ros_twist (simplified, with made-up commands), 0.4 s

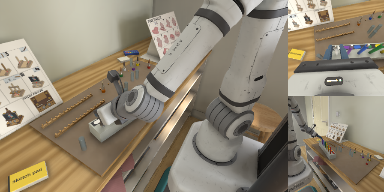R 425 204 132, 79 -16 -59, -20 -98 0, 24. Base. Camera 111 499 502, 38 -71 -59, -86 -50 5

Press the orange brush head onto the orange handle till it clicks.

twist: {linear: {x: 0.044, y: -0.051, z: 0.106}, angular: {x: 0.08, y: 0.40, z: 0.02}}
gripper: {position: 0.024}
cmd_vel: {linear: {x: 0.000, y: 0.000}, angular: {z: 0.000}}
